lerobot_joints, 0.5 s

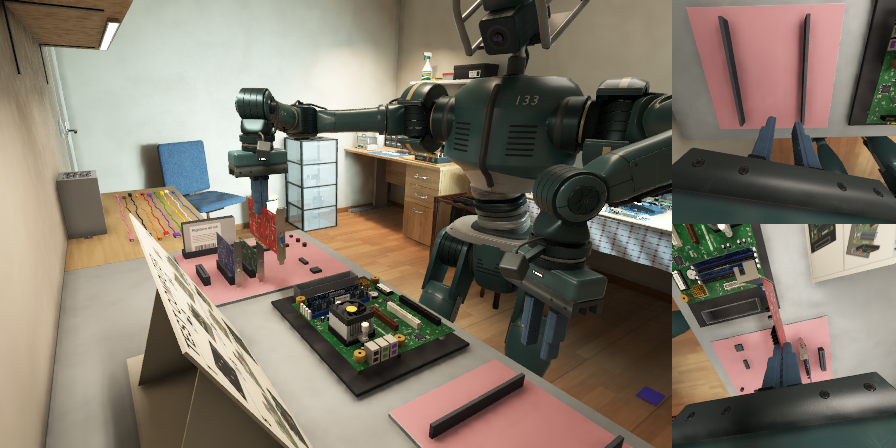R joints 85 52 -76 86 -94 100 -40, 514 -322 223, 0 -1 -100, 96 -29 0, 1. L joints 106 43 -123 98 -80 68 18, 476 229 130, -1 1 -100, -52 -85 0, 24. Torso joints 420. Base. Camera 1000 319 443, -71 -63 -31, -66 75 1
{"right_j1.pos": 84.8, "right_j2.pos": 52.4, "right_j3.pos": -75.8, "right_j4.pos": 86.0, "right_j5.pos": -94.5, "right_j6.pos": 100.1, "right_j7.pos": -40.4, "right_grip.pos": 1, "left_j1.pos": 106.2, "left_j2.pos": 42.6, "left_j3.pos": -123.1, "left_j4.pos": 97.7, "left_j5.pos": -80.2, "left_j6.pos": 67.5, "left_j7.pos": 18.2, "left_grip.pos": 22, "t1.pos": 420.4, "forward.pos": 0.0, "left.pos": 0.0, "turn_left.pos": 0.0}

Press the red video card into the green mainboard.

{"right_j1.pos": 82.5, "right_j2.pos": 42.2, "right_j3.pos": -76.3, "right_j4.pos": 95.9, "right_j5.pos": -94.6, "right_j6.pos": 99.4, "right_j7.pos": -20.5, "right_grip.pos": 0, "left_j1.pos": 106.2, "left_j2.pos": 42.6, "left_j3.pos": -123.1, "left_j4.pos": 97.8, "left_j5.pos": -80.3, "left_j6.pos": 67.5, "left_j7.pos": 18.2, "left_grip.pos": 22, "t1.pos": 420.5, "forward.pos": 0.0, "left.pos": 0.0, "turn_left.pos": 0.0}
